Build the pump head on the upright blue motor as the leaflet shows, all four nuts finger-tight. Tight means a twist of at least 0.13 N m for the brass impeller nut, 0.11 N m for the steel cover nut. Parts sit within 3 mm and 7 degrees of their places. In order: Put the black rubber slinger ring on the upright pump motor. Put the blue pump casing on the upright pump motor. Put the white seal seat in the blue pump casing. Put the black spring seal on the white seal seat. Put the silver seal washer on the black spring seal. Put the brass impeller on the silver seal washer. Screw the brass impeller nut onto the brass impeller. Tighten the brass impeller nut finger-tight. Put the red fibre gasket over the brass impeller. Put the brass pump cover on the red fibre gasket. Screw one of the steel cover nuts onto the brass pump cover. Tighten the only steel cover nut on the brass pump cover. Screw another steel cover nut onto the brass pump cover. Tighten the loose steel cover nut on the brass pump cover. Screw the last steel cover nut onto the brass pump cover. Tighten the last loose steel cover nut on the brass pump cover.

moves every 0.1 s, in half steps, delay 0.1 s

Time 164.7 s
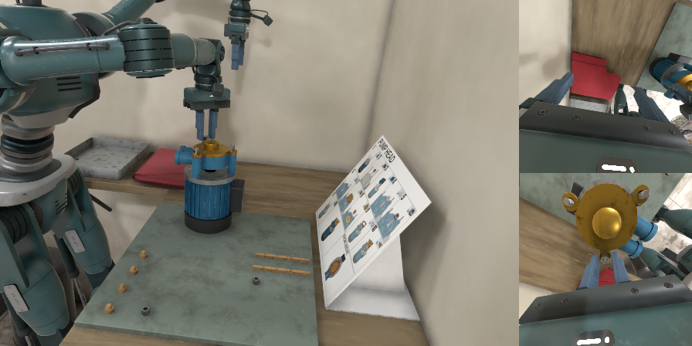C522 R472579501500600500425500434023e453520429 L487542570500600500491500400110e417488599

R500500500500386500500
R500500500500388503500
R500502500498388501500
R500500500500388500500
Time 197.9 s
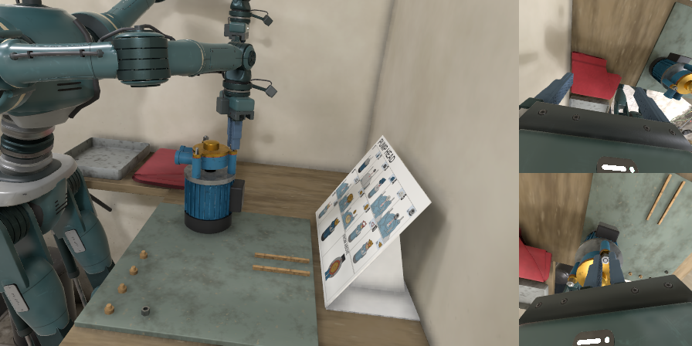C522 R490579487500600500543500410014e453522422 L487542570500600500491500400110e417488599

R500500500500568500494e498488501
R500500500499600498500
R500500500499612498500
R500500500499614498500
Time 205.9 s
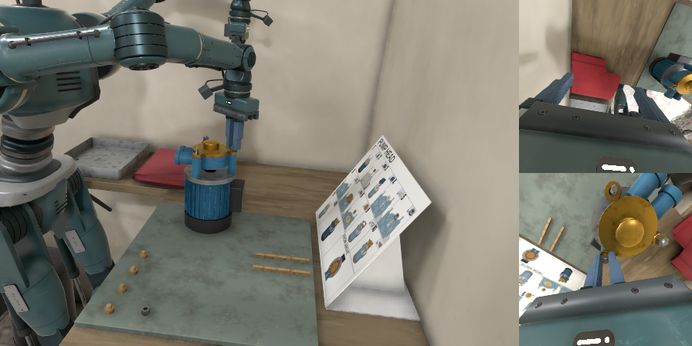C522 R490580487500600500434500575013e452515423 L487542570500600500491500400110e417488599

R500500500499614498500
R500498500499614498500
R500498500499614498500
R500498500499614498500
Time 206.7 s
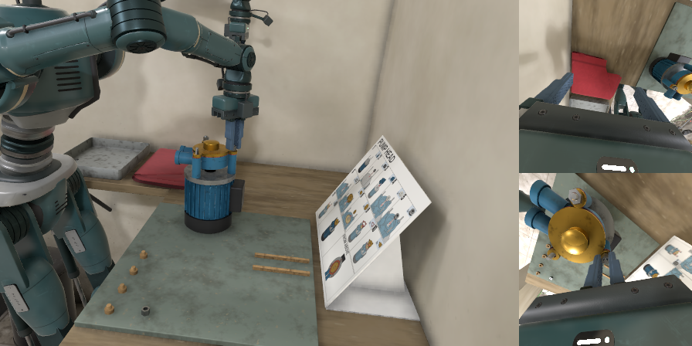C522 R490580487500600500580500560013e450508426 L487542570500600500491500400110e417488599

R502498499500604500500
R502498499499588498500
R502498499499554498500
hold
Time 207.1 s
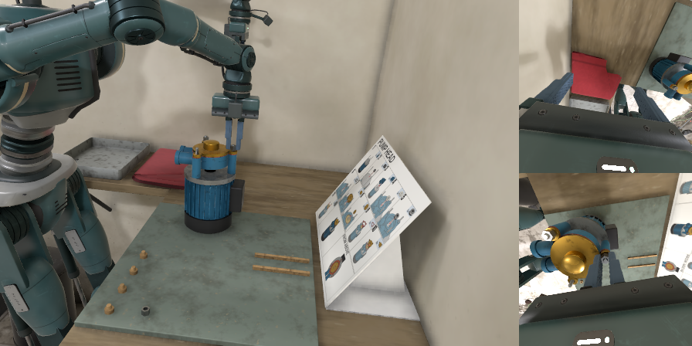C522 R490580487500600500600500496013e449505427 L486542570500600500491500400110e417488599

hold
hold
R502498499500500500510
hold
hold
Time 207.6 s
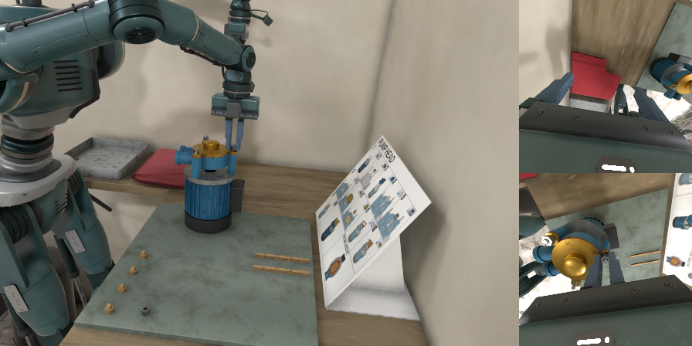C522 R490580487500600500600500492016e449504428 L487542570500600500491500400110e417488599

hold
R498500501500474500500
R498500501500430500500
R500502500500398500500e505512494
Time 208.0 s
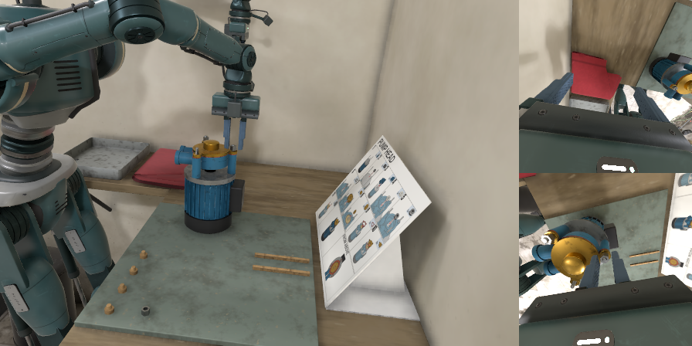C522 R490579487500600500600500498023e449505427 L487542570500600500491500400110e417488599

R500502500500388500500
R500500500500388500500
R500500500500388500500
R500502500498386501500
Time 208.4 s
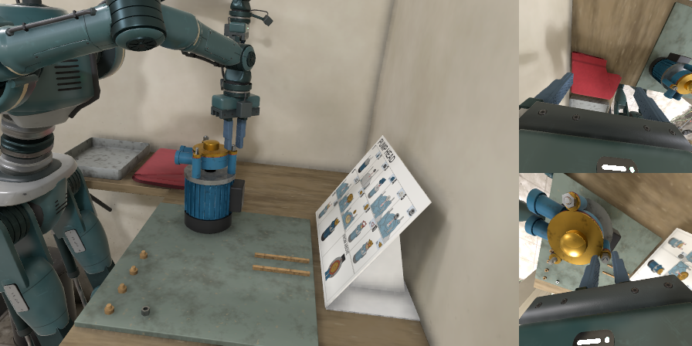C522 R490579487500600500574500568023e450508426 L487542570500600500491500400110e417487599

R500500500500386503500
R500500500501386502500
R500500500500386500500
R500502500500386500500
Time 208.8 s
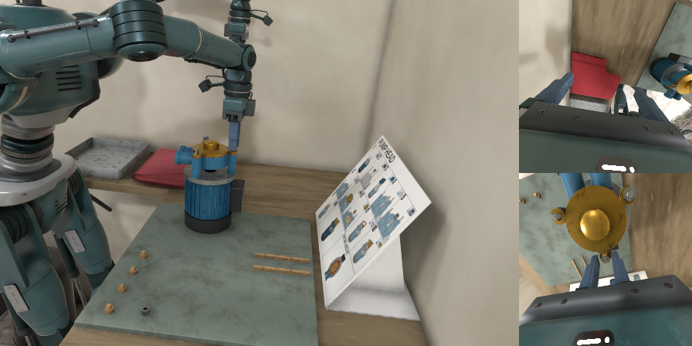C522 R491579487500600500501500600023e451512424 L487542570500600500491500400110e417487599

R500500500501386502500
R500500500501388502500
R500500500500388500500
R498500501500386500500e502508499
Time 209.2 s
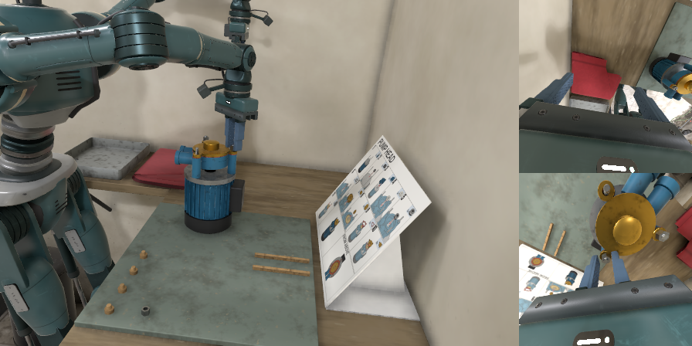C522 R490580487500600500427500568023e452515423 L487542570500600500491500400110e417487599

R498500501500386500500
R500500500500386500500
R500500500500386503500
R500500500500388503500
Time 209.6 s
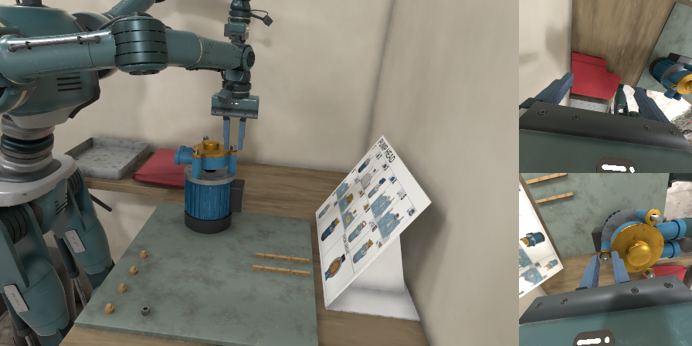C522 R490580487501600500400501493023e452517422 L487542570500600500491500400110e417488599

R500502500500386500500
R500500500500386500500
R500500500501386502500
R500500500501388502500e501502502
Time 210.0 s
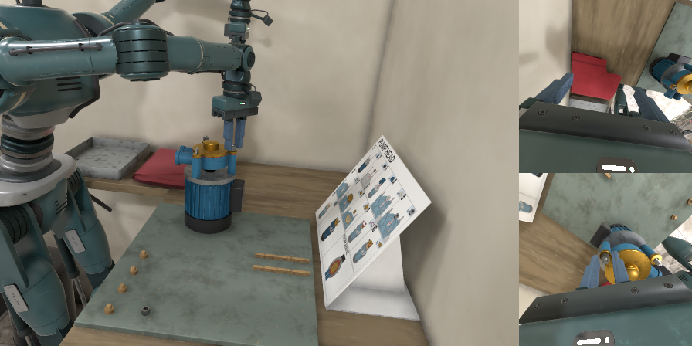C522 R490580487501600500437500422023e453520422 L487542570500600500491500400110e417488599

R500500500500388500500
R500498500500392500500
R500500500501402502500
R500502500500430500486
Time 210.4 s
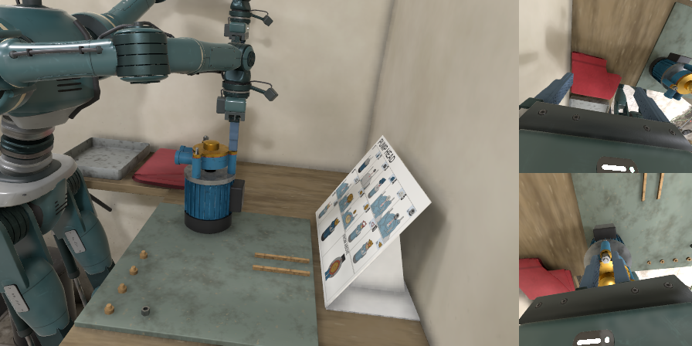C522 R490579487500600500503500400023e453521422 L487542570500600500491500400110e417488599

R500500500500466500500
R500500500500490500500
hold
hold
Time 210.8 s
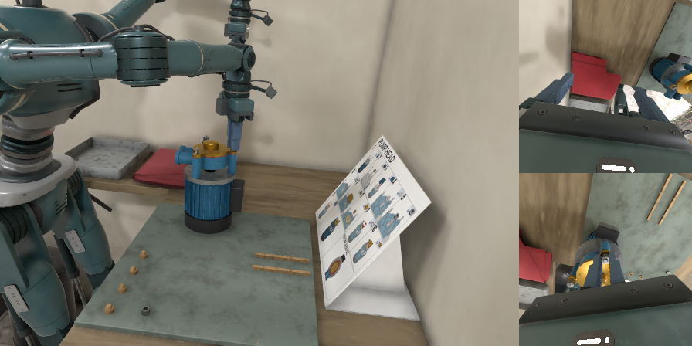C522 R490580487500600500543500410014e453522421 L487542570500600500491500400110e417488599

R500500500500500500494
R500500500500526500500
R500500500500568500500
R500500500500600500500
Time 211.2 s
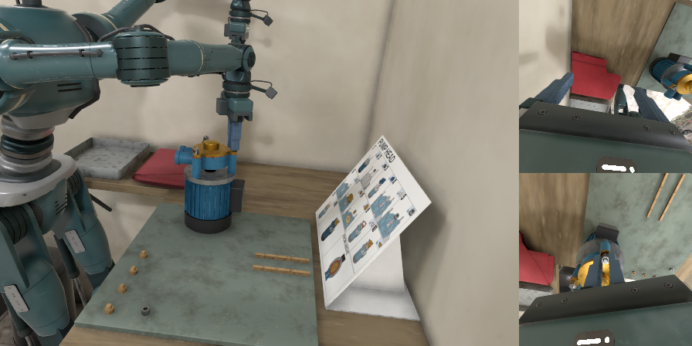C522 R490580487500600501531500405013e453522421 L487542570500600500491500400110e417488599

R500500500499612498500
R500500500499614498500
R500500500499614498500
R500500500500614500500e498482504
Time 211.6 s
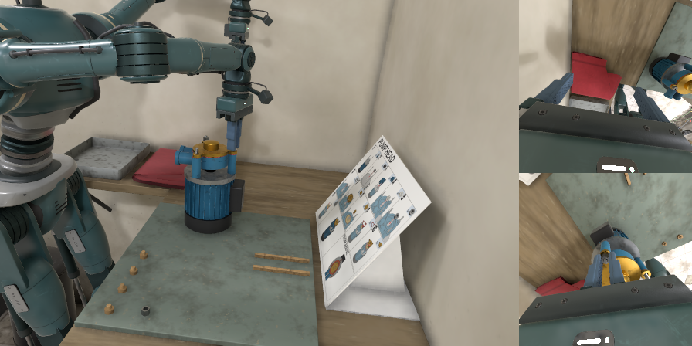C522 R490580487500600500454500411013e453521422 L487542570500600500491500400110e417488599

R500500500500614500500
R500500500499612498500
R500500500499612498500
R500500500499614498500
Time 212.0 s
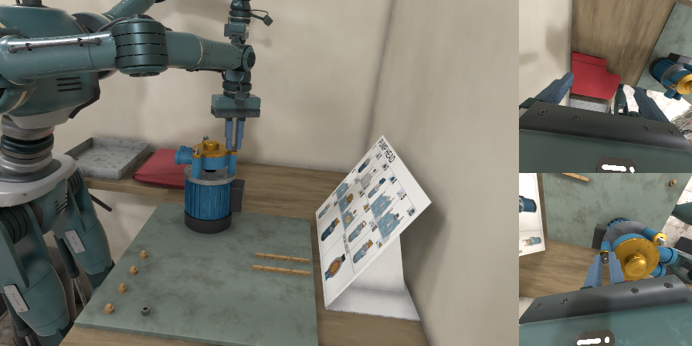C522 R490580487500600500404500473013e452518422 L487542570500600500491500400110e417488599

R500500500499614498500
R500500500499614498500
R500500500499614498500
R500500500499614498500
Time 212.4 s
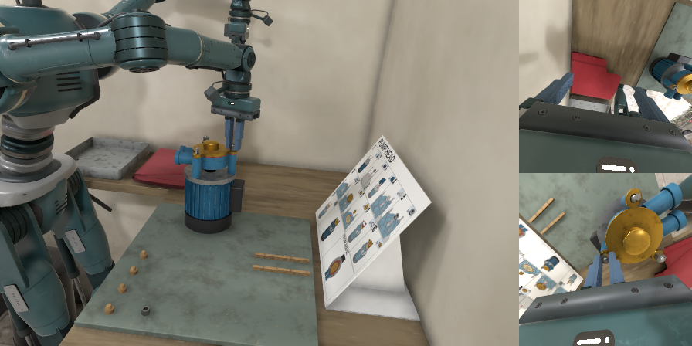C522 R490580487500600500415500552013e452516423 L487542570500600500491500400110e417488599

R500500500499614498500
R502500499499614498500
R502500499499614498500e495480506
R502500499499614498500
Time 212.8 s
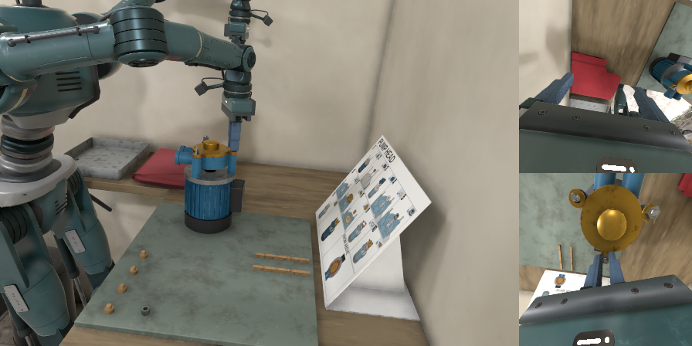C522 R490580487500600500480500598013e452514424 L487542570500600500491500400110e417488599

R502500499499614498500
R502500499499614498500
R502500499499612498500
R502500499499614498500
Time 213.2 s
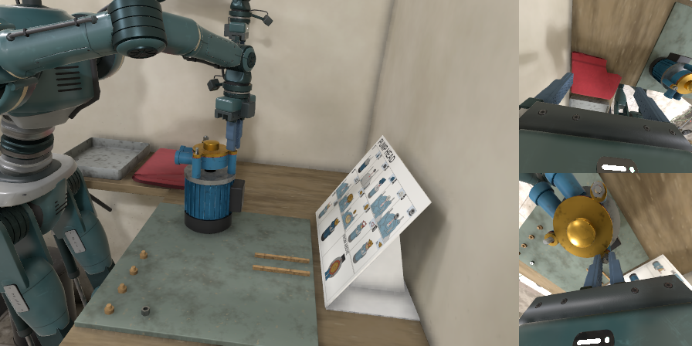C522 R490580487499600501558500581013e451510425 L486542570500600500491500400110e417488599

R502500499499614498500
R502498499499608498500
R502498499499598498500e492476513
R502498499499570498500
